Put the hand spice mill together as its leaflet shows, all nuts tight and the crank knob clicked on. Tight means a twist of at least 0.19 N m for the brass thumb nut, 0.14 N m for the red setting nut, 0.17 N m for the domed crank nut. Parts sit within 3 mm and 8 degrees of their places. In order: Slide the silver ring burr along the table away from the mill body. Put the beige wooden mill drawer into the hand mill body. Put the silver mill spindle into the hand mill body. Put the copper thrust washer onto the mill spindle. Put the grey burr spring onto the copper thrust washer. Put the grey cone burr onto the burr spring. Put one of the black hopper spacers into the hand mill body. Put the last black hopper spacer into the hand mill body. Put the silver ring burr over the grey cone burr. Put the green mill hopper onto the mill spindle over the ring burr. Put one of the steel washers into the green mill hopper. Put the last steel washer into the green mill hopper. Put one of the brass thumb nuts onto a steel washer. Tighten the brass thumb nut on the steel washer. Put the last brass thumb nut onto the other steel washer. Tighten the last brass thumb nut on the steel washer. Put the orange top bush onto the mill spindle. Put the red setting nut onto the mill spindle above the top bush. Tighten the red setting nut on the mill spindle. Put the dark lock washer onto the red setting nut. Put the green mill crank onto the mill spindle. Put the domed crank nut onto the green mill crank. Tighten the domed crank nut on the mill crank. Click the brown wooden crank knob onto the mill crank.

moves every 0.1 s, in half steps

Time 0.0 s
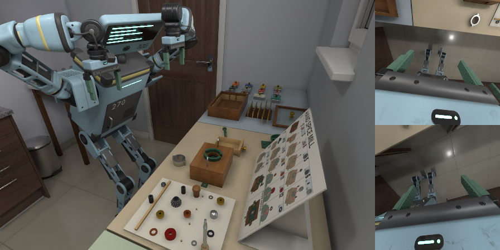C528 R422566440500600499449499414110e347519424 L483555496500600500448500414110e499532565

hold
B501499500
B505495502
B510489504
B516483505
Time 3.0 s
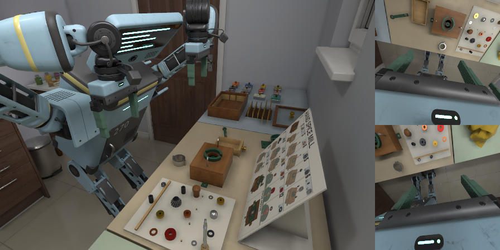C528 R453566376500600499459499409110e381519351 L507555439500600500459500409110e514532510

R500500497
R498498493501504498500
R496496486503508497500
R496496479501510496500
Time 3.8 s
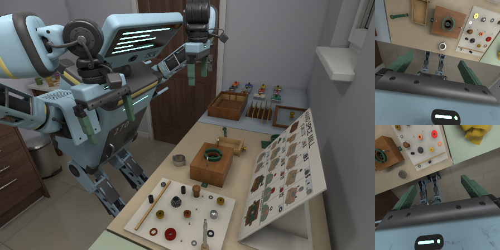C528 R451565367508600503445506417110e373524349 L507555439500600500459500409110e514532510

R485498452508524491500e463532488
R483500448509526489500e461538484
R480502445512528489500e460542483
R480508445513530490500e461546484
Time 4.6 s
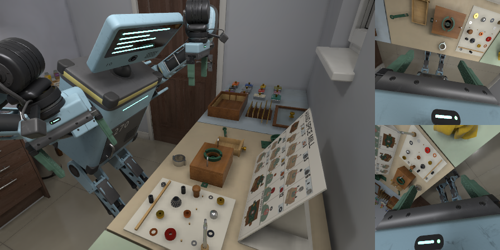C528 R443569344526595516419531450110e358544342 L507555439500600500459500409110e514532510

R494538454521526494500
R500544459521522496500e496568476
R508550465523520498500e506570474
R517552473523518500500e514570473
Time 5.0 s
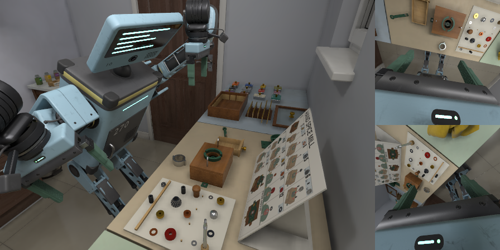C528 R444579335533590527414541470110e357560336 L507555439500600500459500409110e514532510

R526554480522516502500e524566473
R534556489519512505500e534562474
R542554496516510505500e543558473
R549550503515508507500e551554475
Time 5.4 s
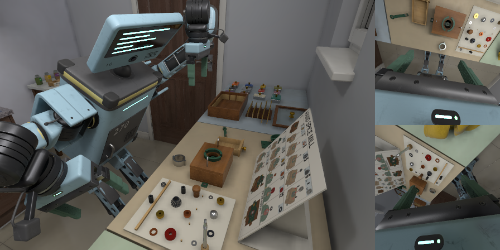C528 R451591333533587537410541484110e364573331 L507555439500600500459500409110e514532510

R555546511514504509500e560546477 Le500500500
R559542517510502510500e563536479
R565538522506502512500e576524479
R567534526501500514500e575514484
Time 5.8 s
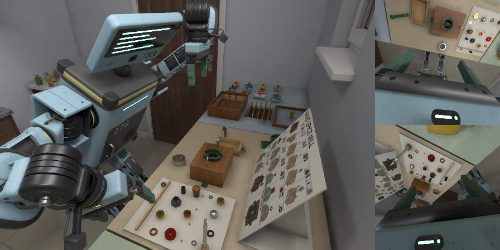C528 R464599337527587542407534489110e378581326 L507555439500600500459500409110e514532510

R561526526497500513500e571502488
R557520528494498513500e570498493
R555516527491498514500e573488495
R552514524489500514500e571480498
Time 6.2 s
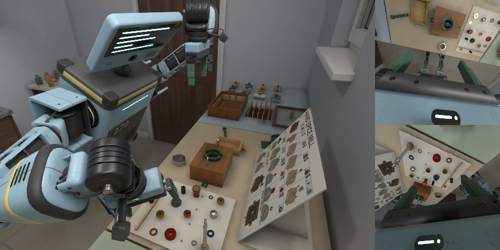C528 R477604342517591538404524486110e394580324 L507555439500600500459500409110e514531510

R548510523486500514500e566474502
R543502520483500512500e556468504
R539500516481502510500e552466506
R532498511481504510500e548466508
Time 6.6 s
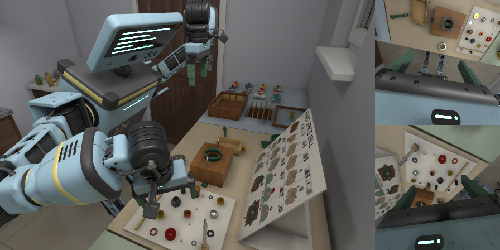C528 R486605346508596527402513485110e406574325 L507555439500600500459500409110e515532510

R529494508480504509500e544464510 Le499498502
R527492504479502506500e537464512
R522492502481502508500e534468512
R518490499482504506500e528466513
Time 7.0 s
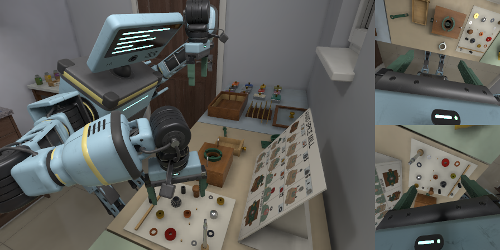C528 R491603347503599512401504486110e415567328 L507555439500600500459500409110e514532510

R517490498483504505500e524470512
R513492497486504504500e520474511
R510492498487502503500e514480509
R507494498490502502500e509482508
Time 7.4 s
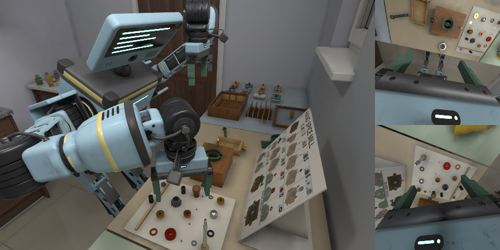C528 R494601346500600502401501488110e420561330 L507555439500600500459500409110e514532510

R507494498494502501500
R504496498496502499500
hold
hold
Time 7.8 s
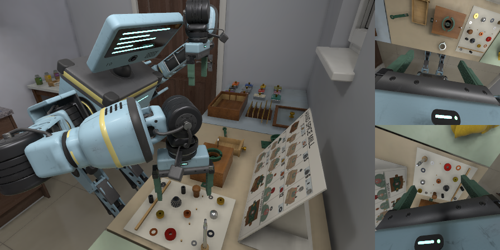C528 R494600346500600500401500489110e420559331 L507555439500600500459500409110e514532510

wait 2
L497502497499500502500
L494502495496502505500
L491504492492504509500e503504505
L486504491491504511500e502502510
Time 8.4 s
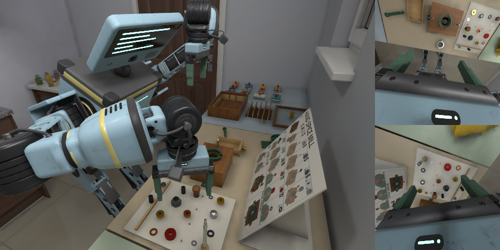C528 R494601346500600500401500489110e420559331 L505556438496600496457495410110e515532510

L482504488490504515500e504502511
R500498500 L476504485488504518500e506504512
L474504484485504521500e507508513
L471500482483504525500e507508516
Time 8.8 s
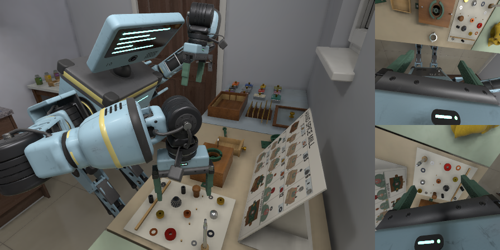C528 R494600346500600500401500489110e420559331 L500556435481597487456480412110e516533513

L466496478479504526500e508508519
L462492477476502530500e509510520
L462486477475502534500e509512520
L462478474474500535500e508510522
